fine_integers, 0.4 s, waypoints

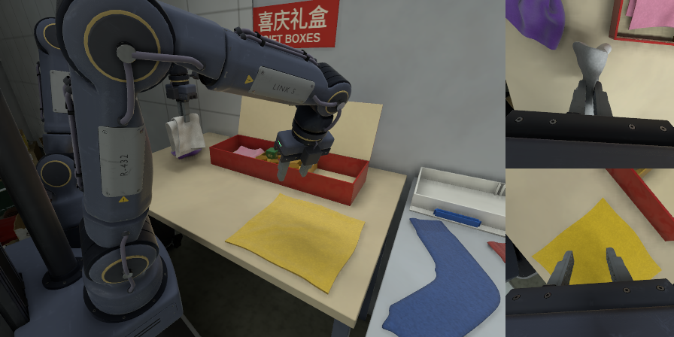R 429 -292 160, 17 38 -91, 91 -41 0, 48. L 454 225 198, -1 0 -100, 19 -98 0, 10. Base. Camera -6 -614 433, 62 65 -44, 72 -70 -3
42910,-29190,15997,-24014,-15484,-5314,4797,45351,22514,19765,31241,2963,-94,1005,0,0,0

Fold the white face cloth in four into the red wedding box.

42904,-29189,15997,-24012,-15481,-5314,4797,49981,25885,19937,31275,2976,-84,606,2,11,0
